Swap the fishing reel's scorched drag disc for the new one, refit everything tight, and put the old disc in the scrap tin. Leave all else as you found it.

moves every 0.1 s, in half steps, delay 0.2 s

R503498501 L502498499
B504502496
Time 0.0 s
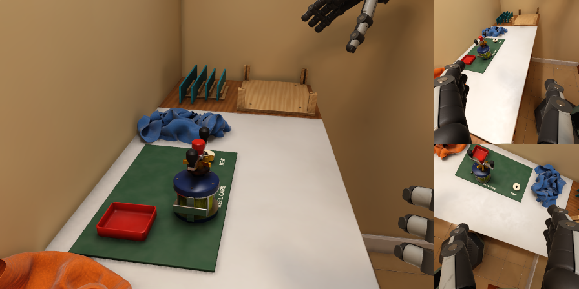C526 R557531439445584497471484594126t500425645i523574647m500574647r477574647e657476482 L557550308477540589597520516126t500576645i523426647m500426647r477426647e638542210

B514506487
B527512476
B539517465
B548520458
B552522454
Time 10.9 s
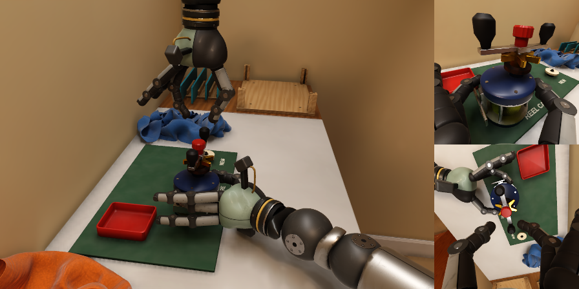C526 R492563401499600499407500536036t500472645i523603629m500526647r477603629e555472436 L492596396427507568568501573081t500552646i523402632m500454647r477402632e588583284

R503498498 Li500507505r500507505
Li500507504m500558478r500507504
Li500507504r500507504
Li500507504r500507504
Li500507504r500507504
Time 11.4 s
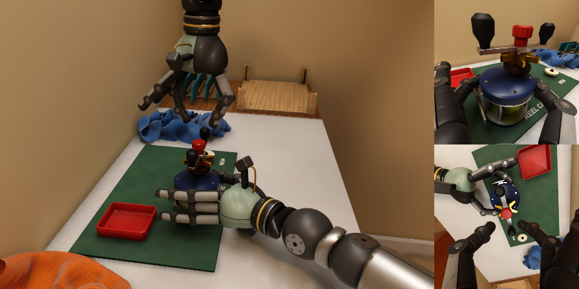C526 R492564402499600499407500535036t500472645i523603629m500526647r477603629e555472436 L492596396427507568568501573080t500551645i523411639m500453647r477411639e588583284

Li500507504r500507504
Li500506503r500506503
hold
hold
L502496496
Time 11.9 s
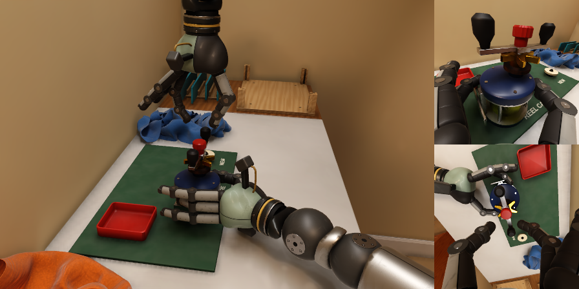C526 R492564402499600499407500535036t500472645i523603629m500526647r477603629e555472436 L492596396427507568568501573080t500551645i523420644m500453647r477420644e588583284

hold
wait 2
R504482499496500505500e514482507
R512464507491500515500e543468534
R529438519479500530500e598466581
R545422528467500545500e651480614
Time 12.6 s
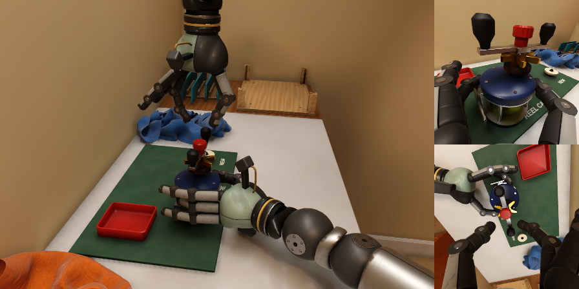C526 R492562402496600497407498535036t500472645i523603629m500526647r477603629e560469440 L492596396427507568568500573080t500551645i523422645m500454647r477422645e589583284

R551422534463500553500e676510617
R549436530463500550500e673548597
R541450523466500546500e656578575
R530464514474500536500e618588549
R519476507482500524500
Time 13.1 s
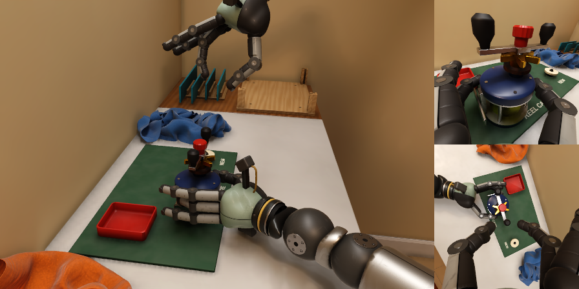C526 R502544409456584469414470541036t500472645i523603629m500526647r477603629e604475467 L492596396427507568568501573080t500551645i523422645m500453647r477422645e588583284

R508490502492500510500
hold
hold
hold
hold
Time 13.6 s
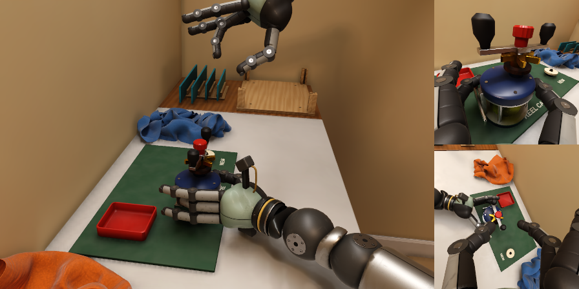C526 R505540411444573460419462544036t500472645i523603629m500526647r477603629e614485471 L492596396427507568568501573080t500551645i523422645m500454647r477422645e588583284

R503496501
R504496502
R503498505500502500500
R504498509500504500500
R505498511500504500500e507498500
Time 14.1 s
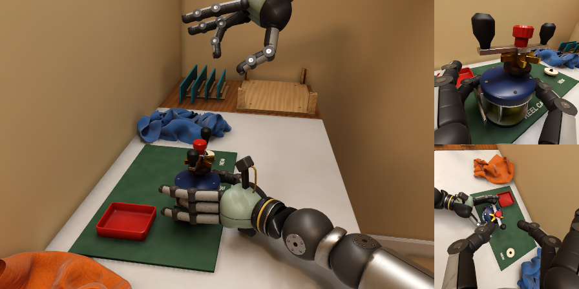C526 R505540412444573460419462545036t500472645i523603629m500526647r477603629e615486471 L492595396427507568568501573080t500551645i523422645m500454647r477422645e588583284

R506498513500504500500e510498501
R506498517500506500500e509500499
R506500520502506499500
R507498522499508498500
R510500522499508498500e513510501
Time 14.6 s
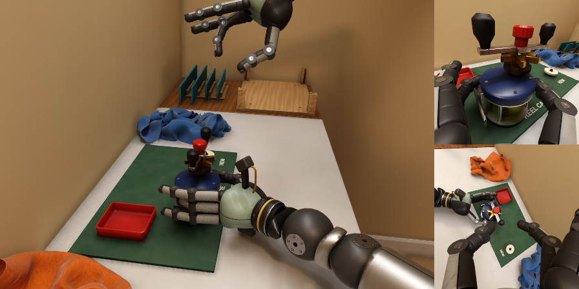C526 R506540416443573463421463548036t500472645i523603629m500526647r477603629e617486471 L492595396427507568568501573080t500551645i523422645m500454647r477422645e588583284

R510500522499508498500e512504500
R509500521499508498500e513506501
R509502521499508498500e514512503
R509502518497506499500e513514501
R509504518496506498500
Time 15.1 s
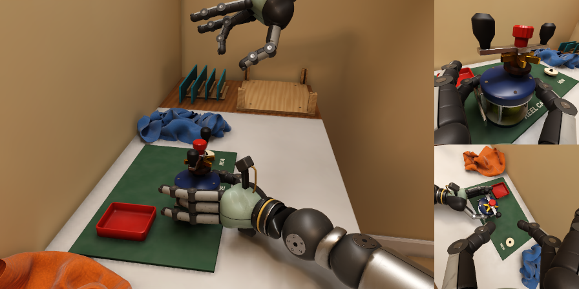C526 R508541423441573466424464555036t500472645i523603629m500526647r477603629e621490472 L492596396427507568568501573080t500551645i523422645m500454647r477422645e588583284

R510506515496506498500
R508508512496506498500
R506506506496506498500
R506506501496504498500
R503506498496502498500e500500500
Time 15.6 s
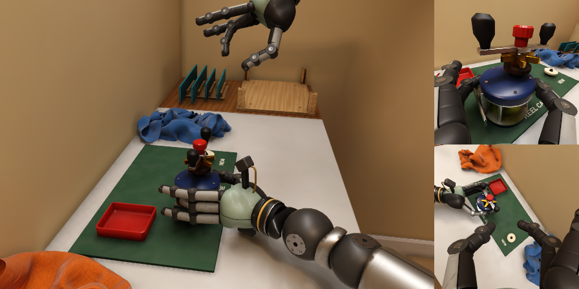C526 R509543428441573467427468560036t500472645i523603629m500526647r477603629e623498472 L492595396427507568568501573080t500551645i523422645m500454647r477422645e588583284

R503508493495502496500e493518500 Le498500504
R501508490e487528502
R498508482495500496500e481532500
R496510476495498496500e476532499
R494508473497496495500e468528499
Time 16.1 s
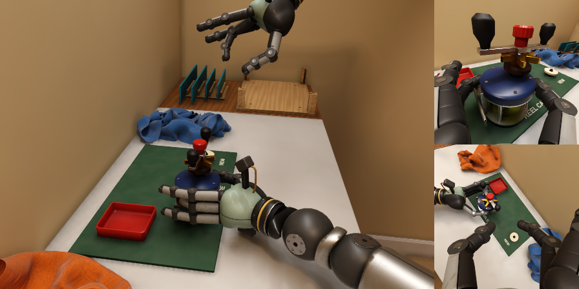C526 R509545428442573465428472563036t500472645i523603629m500526647r477603629e622502472 L492595396427507568568501573080t500551645i523422645m500454647r477422645e588583284

R494506473498494497500e470524498
R494502473499494498500e470518498
R496502472501494497500e467514497
R495498470502494496500e465508497
R493498471502492496500e462504496
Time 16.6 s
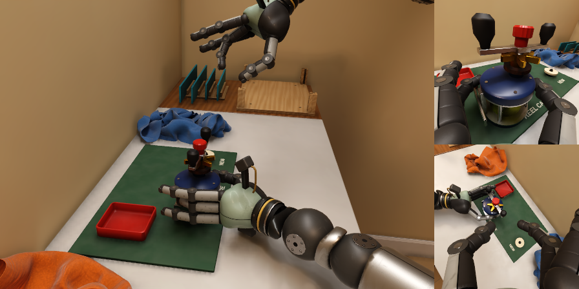C526 R507547421446574461424477561036t500472645i523603629m500526647r477603629e614507472 L492595396427507568568501573080t500551645i523422645m500454647r477422645e588583284

R493496471503492498500e466504496
R494496473505492497500e463498495
R495494474505492497500e466490496
R494492476506492498500e471490495
R496492479508494497500e468488495
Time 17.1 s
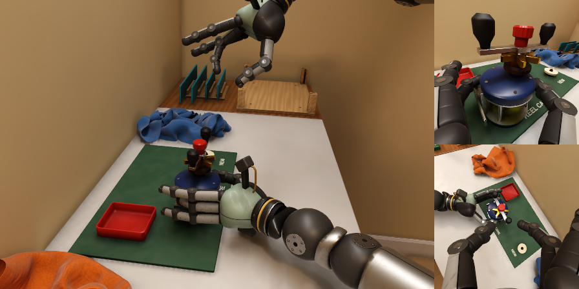C526 R505547414451577459419477554036t500472645i523603629m500526647r477603629e605506470 L492596396427507568568501573080t500551645i523422645m500454647r477422645e588583284

R497492481508494497500e468486495
R496492483509494499500e471484495
R496492486509494499500e471484495
R498490489509496499500e473484496
R499490491509496499500e478486495
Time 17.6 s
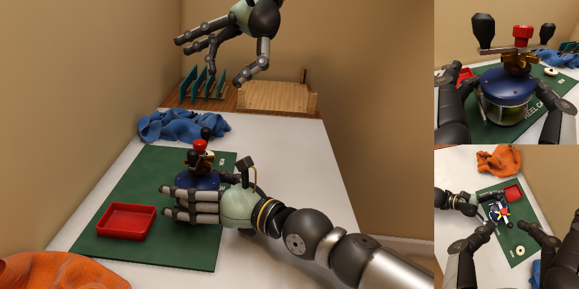C526 R503546410455581462415475547036t500472645i523603629m500526647r477603629e598502469 L492595396427507568568501573080t500551645i523422645m500454647r477422645e588583284

R499490491509496499500e481484493
R501492494508498497500e483482497
R501492497506498498500e488484496
R499492496507498500500e488486496
R499492496507498500500
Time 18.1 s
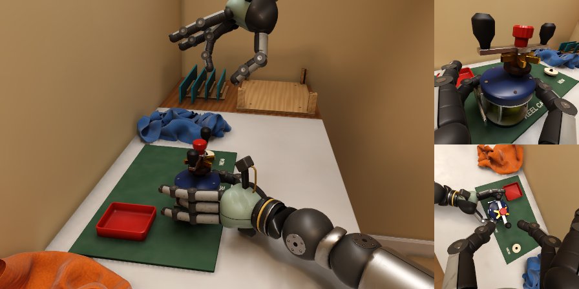C526 R502544408458585467414474543036t500472645i523603629m500526647r477603629e594498468 L492596396427507568568501573080t500551645i523422645m500454647r477422645e588583284

R502494496504498499500
hold
R502496499502500499500
hold
R502496496
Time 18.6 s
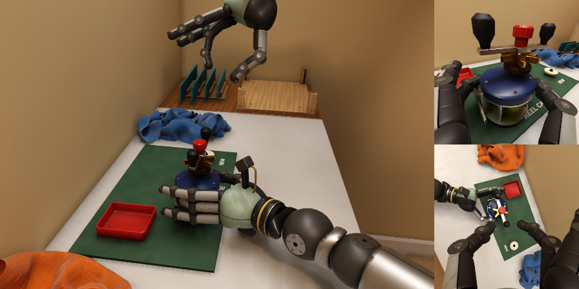C526 R502543408459586470413472540036t500472645i523603629m500526647r477603629e592496467 L492595396427507568568501573080t500551645i523422645m500454647r477422645e589583284

hold
hold
hold
R495508492506500491500e471482488
R485520484514500481500e433470470
R475530476522500471500e402456449
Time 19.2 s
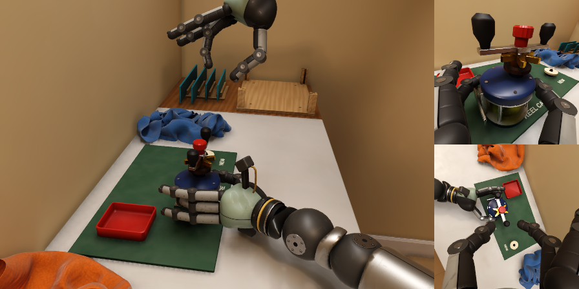C526 R502543409460587471413473540036t500472645i523603629m500526647r477603629e589495466 L492595396427507568568501573080t500551645i523422645m500453647r477422645e588583284

R471538471528500465500e385444427
R471540471529500464500e390432412
R474542474528500465500e399434401
R482538483521502474500e426456417
R491536489513502484500e455476441
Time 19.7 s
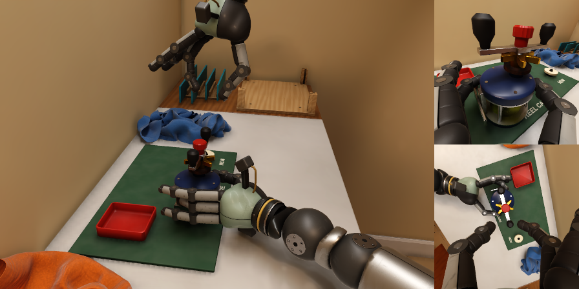C526 R495554403488599491407492536036t500472645i523603629m500526647r477603629e561479446 L492596396427507568568501573080t500551645i523422645m500454647r477422645e589583284

R496534493507500493500e473486463
R498530494503500498500e482494476
R501526494502500499500e488498486
R503524498e492502491
R503514498e497500495
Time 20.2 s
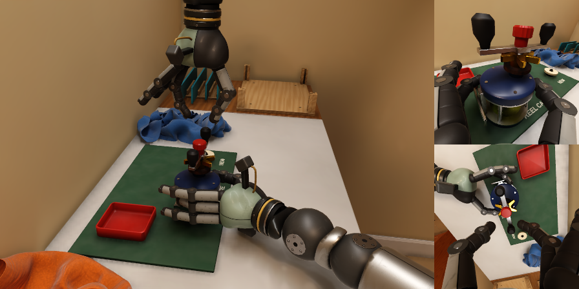C526 R492564401499600500407499536036t500472645i523603629m500526647r477603629e554475437 L492595396427507568568501573080t500551645i523422645m500453647r477422645e589583284

R502502496e498500497
R502496496500500500500
hold
R503500498
R503508498500508500500e497500495
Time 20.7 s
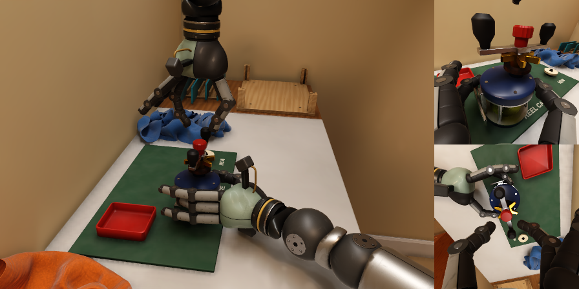C526 R492566401500600500407500536036t500472645i523603629m500526647r477603629e554475436 L492596396427507568568501573080t500551645i523422645m500454647r477422645e589583284

R502518499500518500500e495498492
R501526497500520500500e490510492
R503534498500518500500e491520497
R503532498500512500500
R503524498
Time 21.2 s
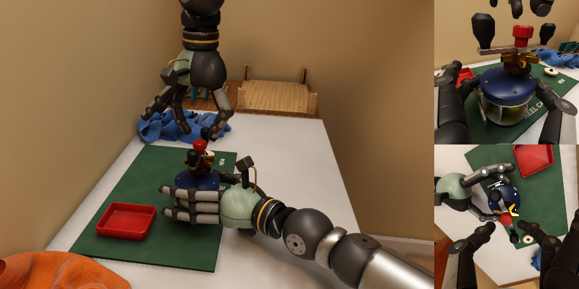C526 R492572401500600500412500548036t500472645i523603629m500526647r477603629e553477436 L492595396427507568568501573080t500551645i523422645m500454647r477422645e589583284

R503512498
R503502498
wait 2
Rt500504500m500496500
Rt500508500m500493500
Rt500511500m500490500
